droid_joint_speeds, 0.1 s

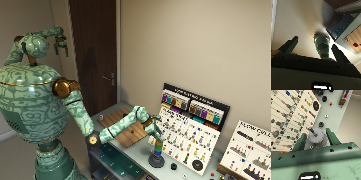R joints -18 37 59 102 48 -97 -118, 209 -763 227, 18 -64 -75, -96 -28 1, 64. L joints 130 37 -111 71 160 -126 76, 518 286 507, 0 0 -100, 0 -100 0, 110. Torso joints 420. Base. Camera -561 -900 943, 82 34 -46, 40 -91 4

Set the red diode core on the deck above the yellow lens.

[-0.02, -0.24, 0.07, 0.50, 0.09, -0.40, 0.18, 0.42, -0.01, 0.01, 0.00, 0.01, -0.01, 0.01, 0.00, 0.00, 0.004, 0.000, 0.000, 0.00]
